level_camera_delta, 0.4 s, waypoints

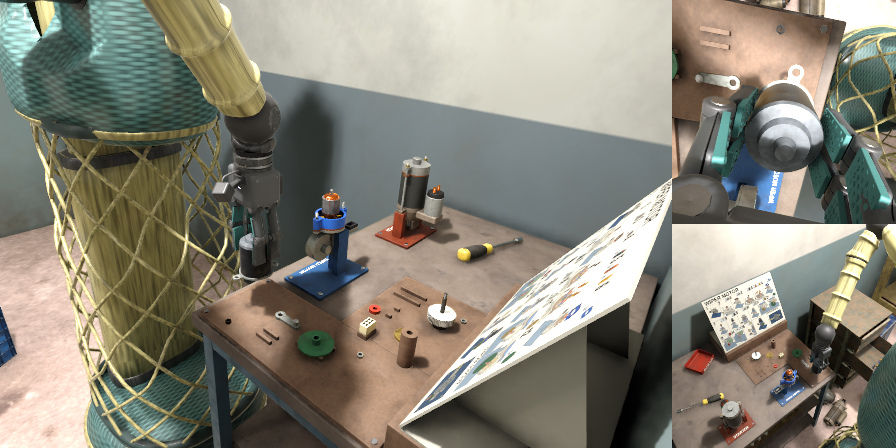R -122 371 662, 0 100 0, -67 0 74, 55. Base. Camera 490, 3 43 90, 100 -6 0

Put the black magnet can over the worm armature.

R569384560500492500490 B500500500
